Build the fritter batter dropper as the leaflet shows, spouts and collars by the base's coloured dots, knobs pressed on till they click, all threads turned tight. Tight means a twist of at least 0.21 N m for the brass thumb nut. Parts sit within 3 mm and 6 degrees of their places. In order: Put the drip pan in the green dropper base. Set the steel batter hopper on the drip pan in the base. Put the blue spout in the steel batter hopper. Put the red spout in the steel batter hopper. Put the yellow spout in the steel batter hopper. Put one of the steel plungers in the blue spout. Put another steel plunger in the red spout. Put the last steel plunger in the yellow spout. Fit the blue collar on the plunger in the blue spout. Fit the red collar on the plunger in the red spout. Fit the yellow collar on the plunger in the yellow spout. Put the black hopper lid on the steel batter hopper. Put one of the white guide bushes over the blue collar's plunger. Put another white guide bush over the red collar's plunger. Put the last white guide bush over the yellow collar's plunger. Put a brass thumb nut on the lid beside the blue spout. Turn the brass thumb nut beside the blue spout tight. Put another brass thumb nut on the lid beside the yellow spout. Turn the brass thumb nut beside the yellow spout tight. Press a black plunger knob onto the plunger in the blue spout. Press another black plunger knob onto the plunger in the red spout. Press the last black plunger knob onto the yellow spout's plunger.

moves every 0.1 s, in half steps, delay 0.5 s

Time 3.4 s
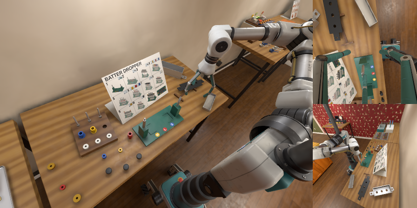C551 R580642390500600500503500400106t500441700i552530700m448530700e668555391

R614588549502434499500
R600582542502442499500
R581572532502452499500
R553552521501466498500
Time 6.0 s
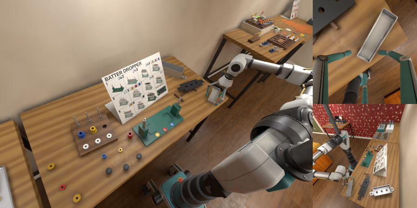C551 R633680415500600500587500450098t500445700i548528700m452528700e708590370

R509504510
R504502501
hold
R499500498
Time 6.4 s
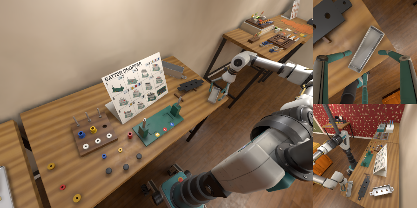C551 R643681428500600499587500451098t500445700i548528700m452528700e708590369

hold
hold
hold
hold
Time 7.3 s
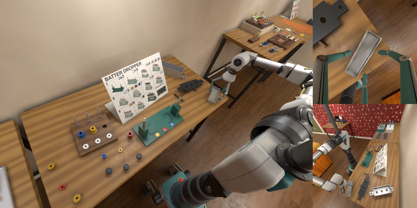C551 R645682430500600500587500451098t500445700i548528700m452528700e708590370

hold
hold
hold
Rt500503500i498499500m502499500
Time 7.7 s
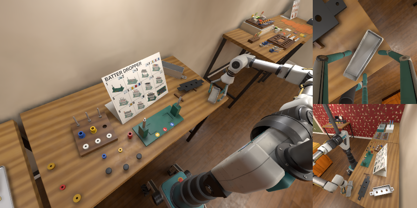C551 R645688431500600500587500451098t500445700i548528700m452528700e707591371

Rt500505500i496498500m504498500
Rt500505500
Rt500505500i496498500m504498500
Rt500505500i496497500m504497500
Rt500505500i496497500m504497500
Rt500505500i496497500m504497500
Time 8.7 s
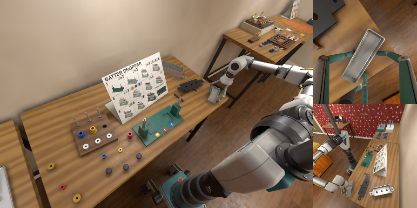C551 R645690431500600500587500451085t500452700i543525700m457525700e707591371

Ri496497500m504497500
Ri495497500m504497500
Ri495497500m505497500
Ri499499500
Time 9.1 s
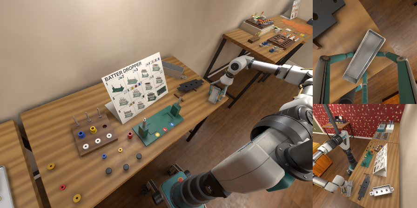C551 R645690431500600500587500451077t500453700i538522700m462522700e707591371

Rm505497500
Rm505496500
Rm505496500
Rt500500499m505496499
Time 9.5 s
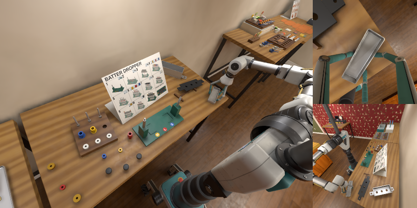C551 R645690431500600500587500451070t500452700i533519700m467520700e707591371

Rt500505499i494496498m505496498
Rt500512499i486492497m511492497
Rt500518498i480489495m517488495
R499492496t500518498i486490496m516488495
R499470496t500521497i491488497m513486495
R499442496t500519498i497488498m508484496
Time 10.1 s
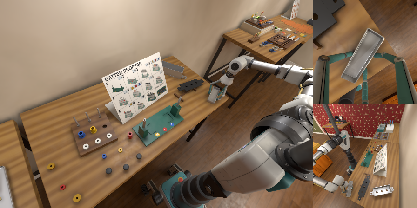C551 R645690431500600500587500451066t500451700i532519700m473517700e707591371

R494410493i497487498m507483496
R484386486502502499500i497487498m506483496
R459376471502504499500m505483497
R434378455500506500500i497488498m504483497
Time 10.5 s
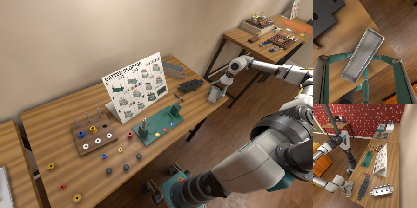C551 R645690431500600500587500451052t500452699i519516697m481516698e707591371

R412390440500508500500
R397404430498510501500t500520497i499488498m503482496
R389418424498510499500e459460542
R386428420498510501500i500487498e448454547
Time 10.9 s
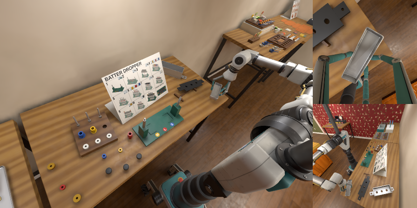C551 R644676430500600500587500450051t500451699i520514698m482515698e708590369

R381436418500510500500m503484497e442448548
R379442416500512500500
R376450415498512501500
R376456415498512501500
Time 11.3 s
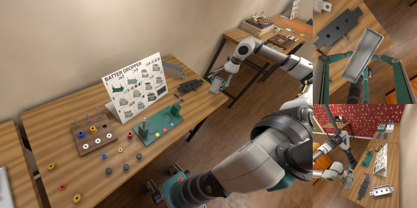C551 R629656421500600501584501446052t500451699i520514698m481514698e705586373

R376462413499512502500e401446547
R374466413501512502500e391444543
R374472413501512502500e382446537
R373478411498512501500e372452532
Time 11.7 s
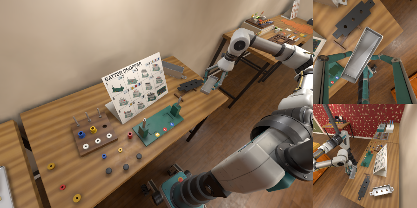C551 R608644406500600501581500441052t500450699i520512698m482513698e693576382

R371486412498512501500e365454523
R371494412499514502500
R371504412501514502500
R376518413499512502500
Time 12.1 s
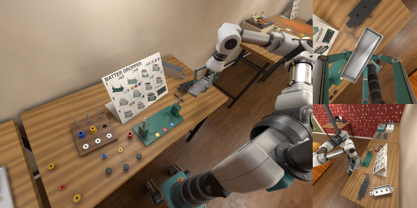C551 R585637391500600501576500435052t500450699i520512698m482513698e673565392

R386536420499510502500e368496495
R404556432499508502500
R434576453501506502500
R463596470501504502500
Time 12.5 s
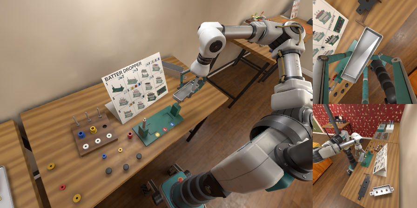C551 R562635375501600501570500429052t500450699i520512698m482513698e646556397

R484618488
R497632495
R501628498e476560512
R501608498e479550508
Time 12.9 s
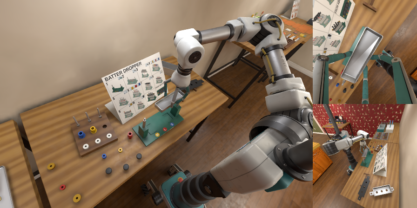C551 R541641361501600500565500424052t500450699i520512698m482513698e620554396

R499574496e485540506
R499546496e491532504
R499520498e499514502
R499510498
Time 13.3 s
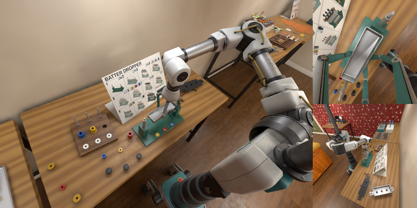C551 R536662357501600500564500423052t500450699i520512698m482513698e610564398

hold
hold
hold
hold
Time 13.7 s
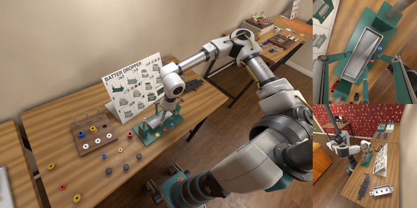C551 R536678357500600500564500423052t500450699i520512698m482513698e607571399

hold
R500514492500504500500
R501530487499506498500t500522497i500489499
R501538487
R500532492
hold
R499506496
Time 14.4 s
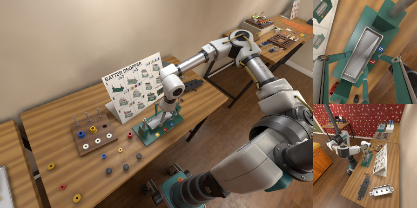C551 R536679357500600500564500423052t500450699i520512698m482513698e606572399

R499500498
hold
hold
Rt500511499i500494499m502493499
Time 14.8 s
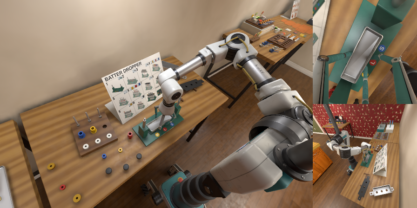C551 R536685356501600500562499421052t500450699i521513698m482513698e604576399

Rt500499500i500500501m501500500
Ri501500500m499500500
Rt500499500i502501500m498500500
Rt500499500i503501500m497500500
Rt500498500i503501500m497501500
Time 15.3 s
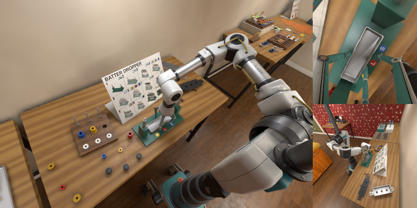C551 R536686356501600500562500422052t500450699i520513698m481513698e604576399

Rt500492500i512506500m486506500
Rt500487501i522512501m477511501
Ri522512501m477511501
Rt500496500
Rt500502500m494503500
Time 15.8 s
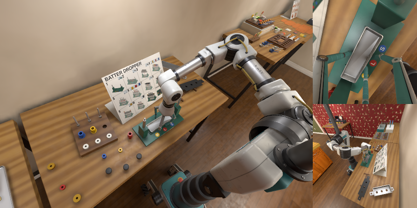C551 R536686356501600500562500421057t500447699i522514698m480515699e604576399

Rt500504500
Rt500504500
Rt500504500m499500500
Rt500504500
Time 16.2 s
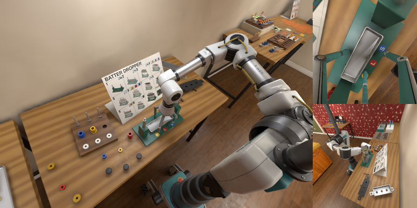C551 R536686356501600500562500421096t500435700i542525699m458525700e604576399

Rt500505500
Rt500504500
hold
hold
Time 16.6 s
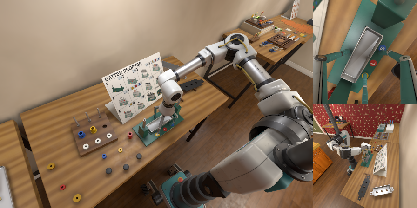C551 R536686356501600500562500421102t500438700i547528699m453528700e604576399

R499496496
R499484496
R499468498
R499452498
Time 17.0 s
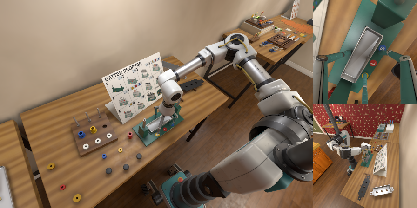C551 R536686356501600500562500421098t500444700i547528699m452528700e604576399

R499444496
R499452496
hold
R499490498
hold
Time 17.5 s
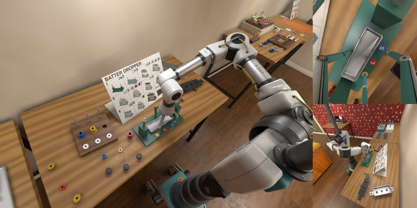C551 R536684356501600500562500421098t500444700i547528699m452528700e604575399

hold
R499498498
hold
hold
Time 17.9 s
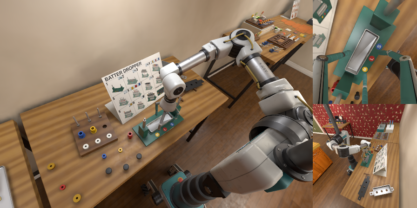C551 R536676356501600500562500421098t500444700i547528699m452528700e606571399

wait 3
R500500494 B502499500
R499500490 B503498500
R500500485 B505497500
R499498480 B507496500
R500496475 B508494500
R499498471 B509493500
